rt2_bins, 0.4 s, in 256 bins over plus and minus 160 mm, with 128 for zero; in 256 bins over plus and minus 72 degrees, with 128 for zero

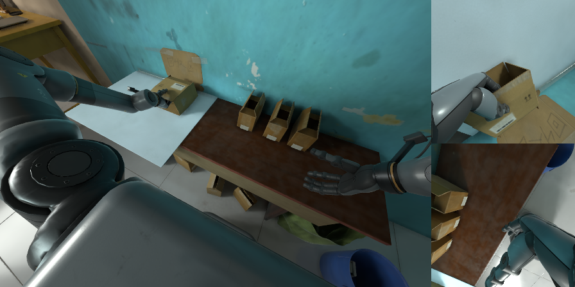R 411 -146 746, 21 90 -39, -8 -38 -92, 96, tips 17 -13 122, 29 105 124, 6 107 125, -18 107 121. L 598 574 650, 98 21 -1, 3 -13 99, 0, tips 17 -40 123, 24 -54 124, 6 -52 124, -13 -50 121. Camera 114 31 1137, 51 25 -82, 44 -90 0

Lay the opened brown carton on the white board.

0 128 128 128 128 128 128 0 128 128 128 128 128 128 128 128 128 128 128 128 128 143 123 128 128 128 255 127 130 130 128 127 129 128 127 128 128 128 128
